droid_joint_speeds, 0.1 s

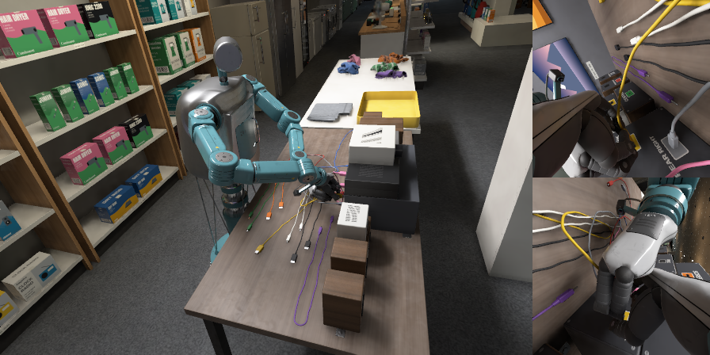R joints 82 53 -91 87 106 -31 -89, 601 -232 105, 62 -1 -78, -6 100 -6, 6, tips 17 33 106, 18 62 109, 7 45 62. L joints 66 -16 -90 54 -15 -30 5, 581 -238 109, 94 -6 -35, 7 100 0, 0, tips 18 -33 106, 19 -52 108, 6 -44 74. Torso joints 301. Base. Camera 740 -1224 830, -34 78 -52, 94 33 -12

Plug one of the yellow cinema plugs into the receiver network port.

[-0.03, -0.02, 0.03, -0.06, 0.05, -0.02, -0.07, 1.00, 0.000, 0.000, 0.000, 0.000, 0.000, 0.000, 0.000, 0.000, 0.000, 0.01, -0.08, 0.02, -0.22, -0.02, 0.14, 0.02, 1.00, 0.017, -0.088, -0.072, 0.025, 0.075, -0.076, 0.000, 0.000, -0.010, 0.000, 0.000, 0.000, 0.00]
